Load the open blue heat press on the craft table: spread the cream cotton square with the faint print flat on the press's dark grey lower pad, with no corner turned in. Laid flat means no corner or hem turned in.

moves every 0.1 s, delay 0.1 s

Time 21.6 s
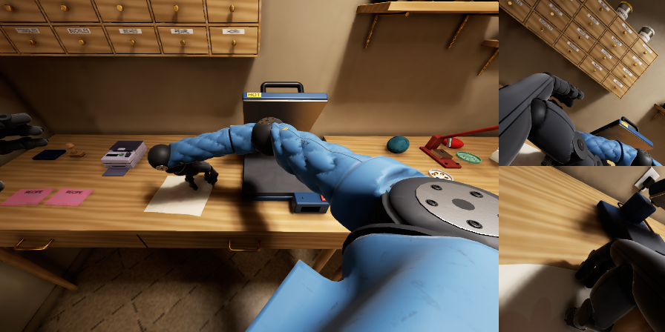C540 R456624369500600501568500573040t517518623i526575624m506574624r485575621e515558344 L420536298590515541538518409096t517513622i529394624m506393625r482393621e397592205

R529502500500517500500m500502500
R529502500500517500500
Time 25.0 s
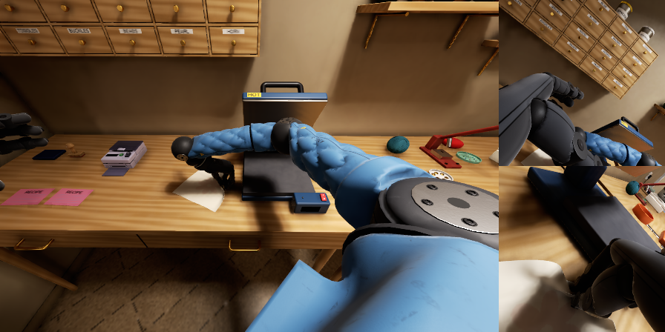C540 R476624370500600500593500537000t516538624i524550625m506550624r487548621e527560348 L420536298590515541538518409096t517513622i529394624m506393625r482393621e397592205

R502478498504500491500e483477498
R501473497506500486500e471466494
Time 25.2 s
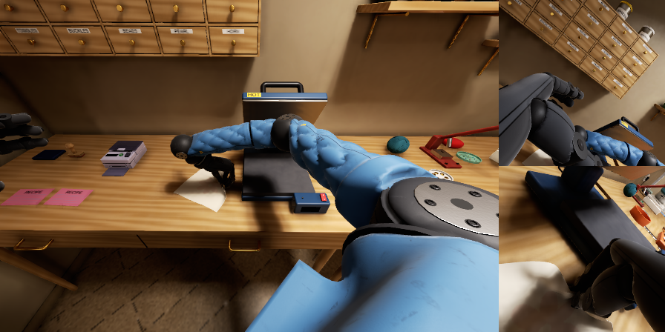C540 R476621370502600500593498536000t516538624i524550625m506550624r487548621e526556348 L420536298590515541538518409096t517513622i529394624m506393625r482393621e396592205

R501470498506500484500e466459489
R504471498506500483500e465462485
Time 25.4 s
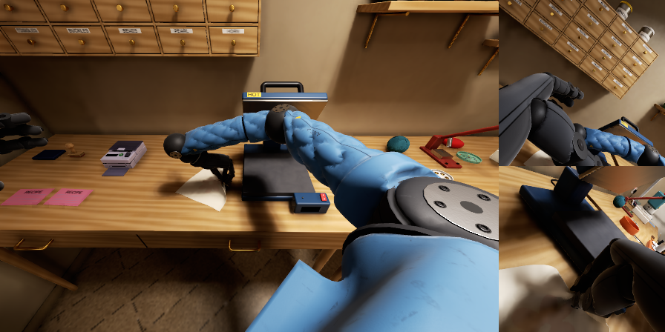C540 R477615369513599505592486536000t516538624i524549625m506550624r487548621e520549347 L420536298590515541538518409096t517513622i529394624m506393625r482393621e396592205

R510474499507500483500e470468484
R516479499507500484500e475474485
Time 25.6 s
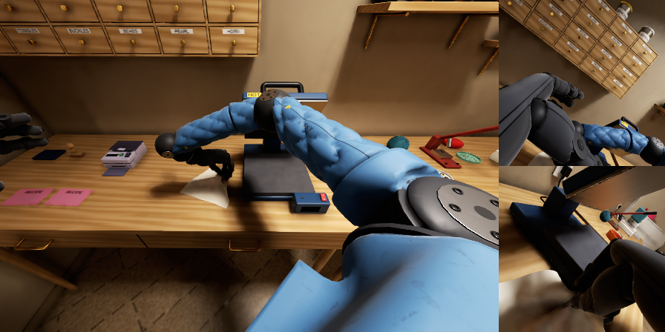C540 R478609369525596510589473536000t515538624i524549625m506550624r487548621e513540344 L420537298590515541538518409096t517513622i529394624m506393625r482393621e397592205

R522488500506500484500e482484488
R526495500506501485500e489493492
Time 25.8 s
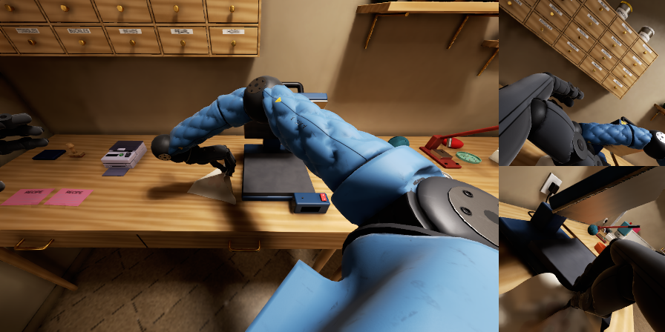C540 R482605370537592515585460534000t515538624i524549625m506550624r487548621e509533341 L420537298590515541538518409096t517513622i529394624m506393625r482393621e397592205

R528498500504501491500e501494499
R529498500501500497500
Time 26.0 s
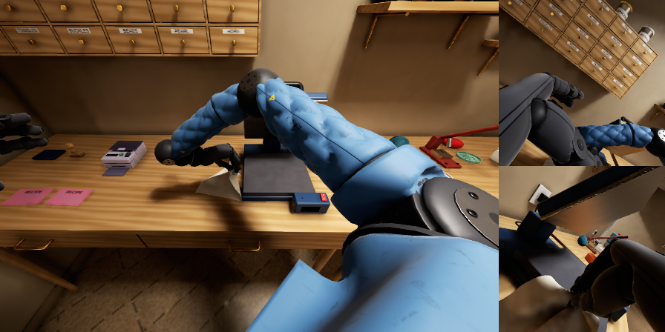C540 R488603370548586519580449531000t515538624i524549625m506550624r487548621e506531339 L420536298590515541538518409096t517513622i529394624m506393625r482393621e397592205

R530499500
R529501500
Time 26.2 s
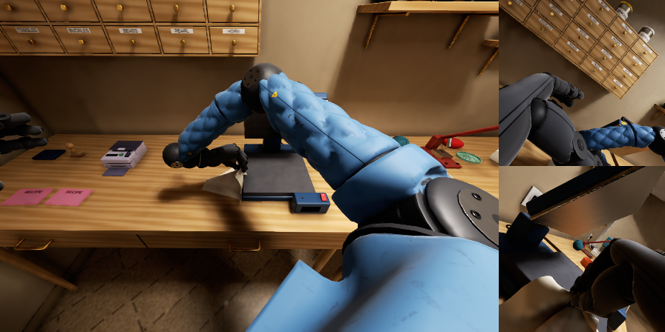C540 R494603370550585520579447531000t515538624i524549625m506550624r487548621e510528341 L420536298590515541538518409096t517513622i529394624m506393625r482393621e397592205

R525505500
R520509499499500501500
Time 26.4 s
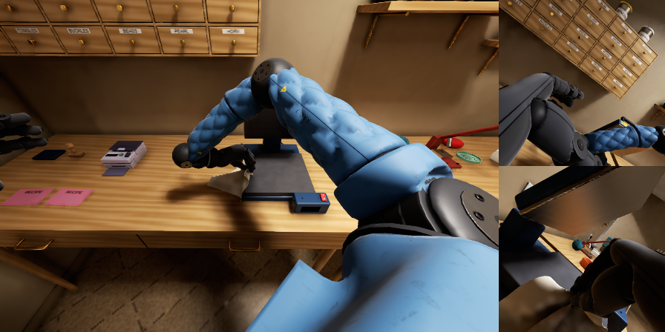C540 R500603370550585520579447531000t515538624i524549625m506550624r487548621e515527343 L420536298590515541538518409096t517513622i529394624m506393625r482393621e396592205

R510510498497500507500
R501510498495500513500
